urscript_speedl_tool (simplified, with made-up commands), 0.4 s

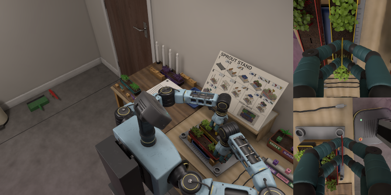R 275 1044 599, 0 100 0, -84 0 -54, 0, tips 19 -6 130, 19 6 130, -19 6 130, -19 -5 131. L 302 1091 813, -4 100 -3, 85 5 53, 0, tips 19 6 130, 19 -6 130, -19 -6 130, -19 6 131. Base. Camera 1254, -7 70 71, 100 10 0

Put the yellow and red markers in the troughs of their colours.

right: speedl(in_tool([0.000, 0.001, -0.001, 0.00, 0.00, 0.00]), a=5)
right: rq_move(255)
right: set_thumb([0.000, 0.000, 0.003])
right: set_index([0.000, 0.000, -0.004])
right: set_middle([0.000, -0.004, -0.004])
right: set_ring([0.000, 0.000, 0.000])
left: speedl(in_tool([-0.001, 0.001, 0.030, 0.00, 0.00, 0.00]), a=5)
left: rq_move(255)
left: set_thumb([0.000, 0.000, 0.000])
left: set_index([0.000, 0.000, 0.000])
left: set_middle([0.000, 0.000, 0.000])
left: set_ring([0.000, 0.000, 0.000])
set_base([0.000, 0.000, 0.000])
